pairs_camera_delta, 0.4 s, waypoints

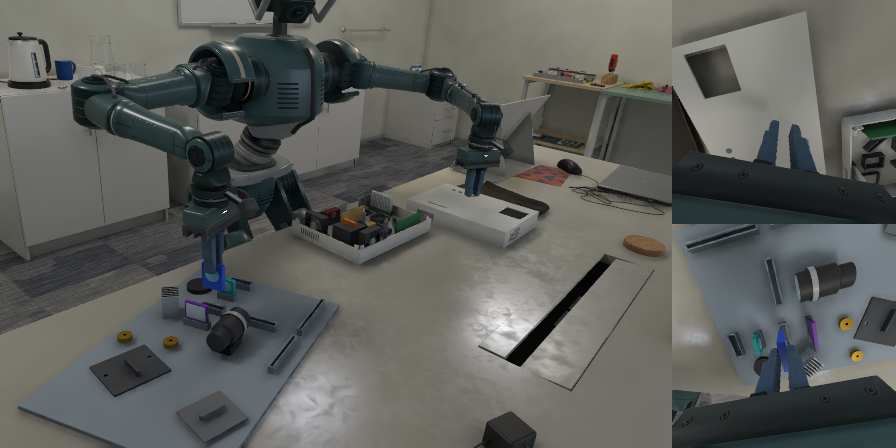R -221 73 978, -7 92 39, -34 35 -87, 11. L 369 -88 1472, -7 92 39, -91 10 -40, 16. Base. Camera 578, 7 -92 -40

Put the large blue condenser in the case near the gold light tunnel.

R: position x=+148 y=-31 z=+53 rotation rx=-0.2 ry=+5.1 rz=+2.3 grip=-3 | L: position x=+0 y=+0 z=+0 rotation rx=+0.1 ry=+0.1 rz=-0.2 | base forward=+0 left=+0 turn_left=+0.0
